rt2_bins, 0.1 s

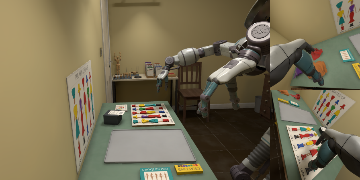R 540 -629 182, 3 2 -100, 72 69 4, 53, tips 22 8 153, 21 108 155, 9 55 93. L 498 416 403, 2 1 -100, -94 -35 -3, 119, tips 22 14 152, 30 -130 154, 6 -130 154. Base. Camera 783 1053 645, -1 -96 -26, -100 1 -2

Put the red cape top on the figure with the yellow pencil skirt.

0 125 126 127 128 128 125 142 128 128 128 128 128 128 128 128 128 128 128 128 128 128 128 0 128 128 128 128 128 128 128 128 128 128 128 128
